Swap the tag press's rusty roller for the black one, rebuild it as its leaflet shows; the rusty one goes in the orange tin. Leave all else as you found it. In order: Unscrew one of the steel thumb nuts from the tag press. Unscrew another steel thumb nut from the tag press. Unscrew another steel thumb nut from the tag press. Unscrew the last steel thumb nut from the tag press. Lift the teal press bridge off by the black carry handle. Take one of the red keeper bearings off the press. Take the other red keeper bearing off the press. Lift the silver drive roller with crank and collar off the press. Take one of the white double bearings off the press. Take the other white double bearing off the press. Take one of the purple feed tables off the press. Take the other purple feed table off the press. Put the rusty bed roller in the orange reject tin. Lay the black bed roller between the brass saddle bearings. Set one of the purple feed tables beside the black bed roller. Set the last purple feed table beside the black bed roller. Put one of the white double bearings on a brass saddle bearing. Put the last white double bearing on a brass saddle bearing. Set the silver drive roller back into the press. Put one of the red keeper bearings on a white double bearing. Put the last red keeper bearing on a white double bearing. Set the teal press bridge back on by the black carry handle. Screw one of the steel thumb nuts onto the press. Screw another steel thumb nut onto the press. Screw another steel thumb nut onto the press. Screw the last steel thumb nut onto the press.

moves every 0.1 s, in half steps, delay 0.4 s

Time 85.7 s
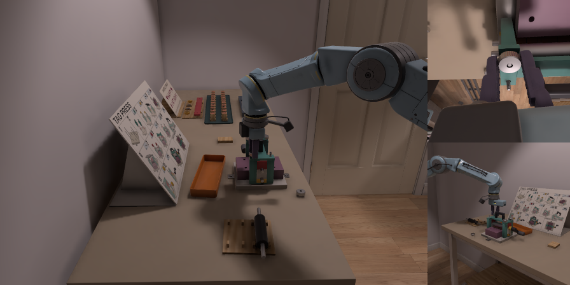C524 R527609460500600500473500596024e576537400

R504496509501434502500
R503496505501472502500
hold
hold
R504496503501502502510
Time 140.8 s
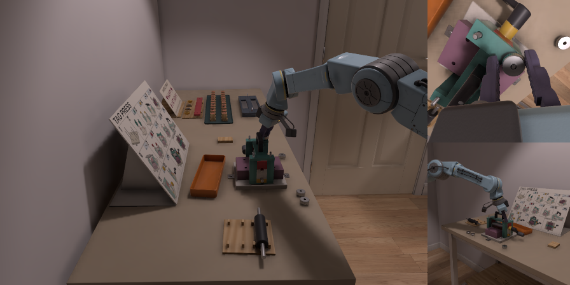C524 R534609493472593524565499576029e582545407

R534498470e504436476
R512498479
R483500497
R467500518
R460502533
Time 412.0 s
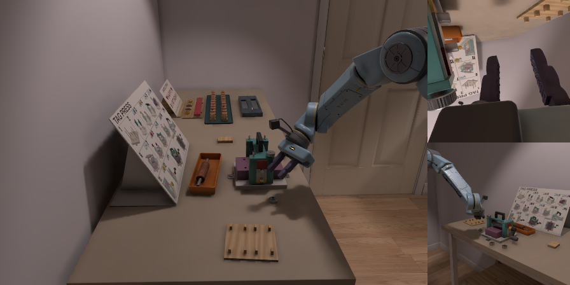C524 R536614447431562462548500412035e595532408

hold
R500500500
hold
R500502500
R500512500
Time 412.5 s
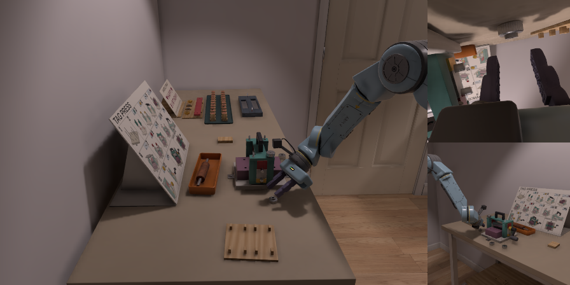C524 R536628447423557472534500406035e597538412

R502524499
R502528499
R501522497
R499514498
hold
hold
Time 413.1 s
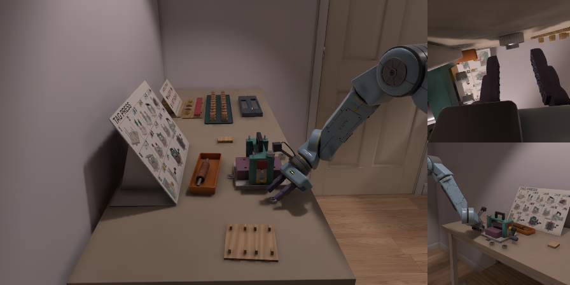C524 R536632447423557472534500406035e597540413

hold
R500502500
R502508499
R502510499
R500508500
R500500500
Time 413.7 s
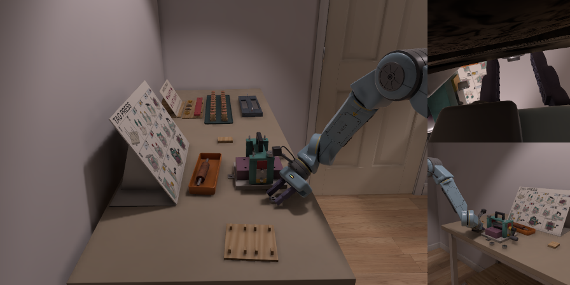C524 R536634446423557472534500406035e597543414

hold
hold
hold
hold
hold
hold
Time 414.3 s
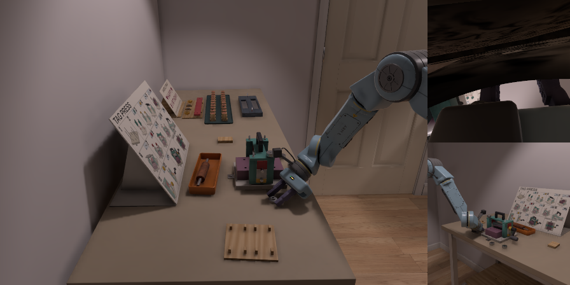C524 R536635446423557472534500406035e597543414

R499500498
R500498496500500500465
hold
hold
hold
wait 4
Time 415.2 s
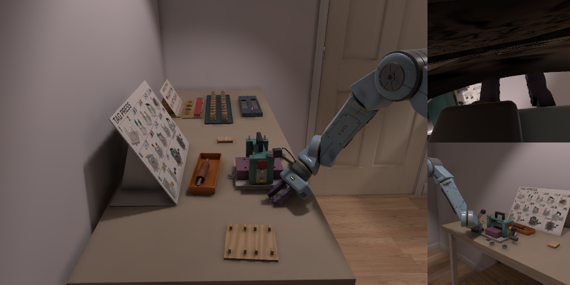C524 R536635446423557472534500406025e597543414

R502492499502500495500
R501484497505500487500
R500484496509496473500
R499492494513496463500
R499498494515496457500
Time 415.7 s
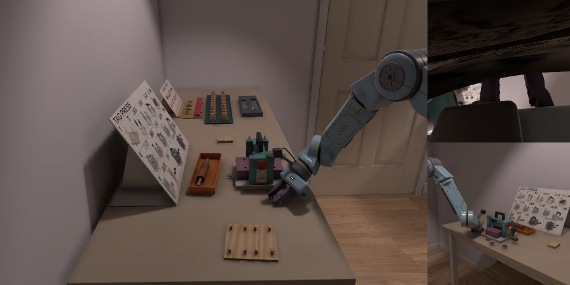C524 R536635446423557472534500406024e597543414

R501498493516496455500
R501500493517496454500
R499500494518494455500
R501502493520494455500
R502502495520496455500
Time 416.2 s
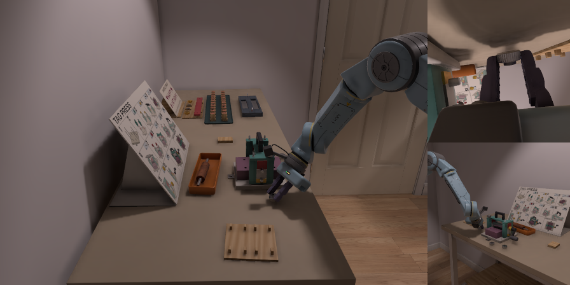C524 R536632445441578477536500407024e586534405

R502502495520496455500
R502504495520496455500
R502502495520496455500
R502502495520496455500
R502500495520496455500
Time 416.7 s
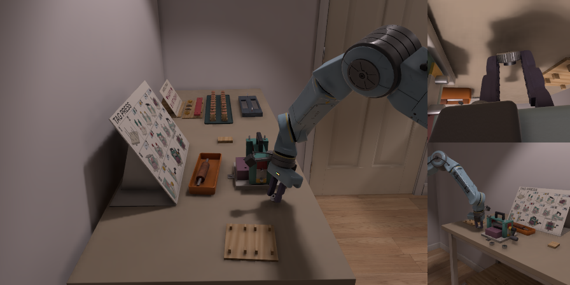C524 R537632443475596489540500408024e567532388

R502500495521496456500
R502502495521494456500
R502504495522494458500
R502508495517496467500
R501510497511498477500
